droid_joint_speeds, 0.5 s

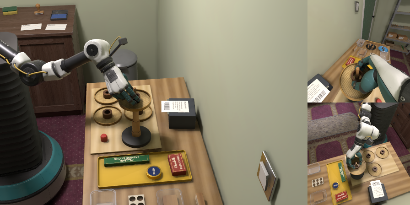R joints 54 37 66 -3 -80 83, 600 -631 220, 54 -3 -84, -6 -100 0, 35, tips 16 20 124, 24 70 126, 7 71 125, -10 43 55, -22 42 51. Torso joints 290. Base. Camera 349 -1749 1095, 22 75 -62, 96 -28 0

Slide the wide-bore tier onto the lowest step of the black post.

[-0.26, -0.04, -0.09, -0.01, 0.29, 0.18, 0.79, 0.000, 0.000, 0.000, 0.000, 0.000, 0.000, 0.000, 0.000, 0.000, 0.000, 0.000, 0.000, 0.000, 0.000, 0.000, 0.000, 0.000, 0.000, 0.000]
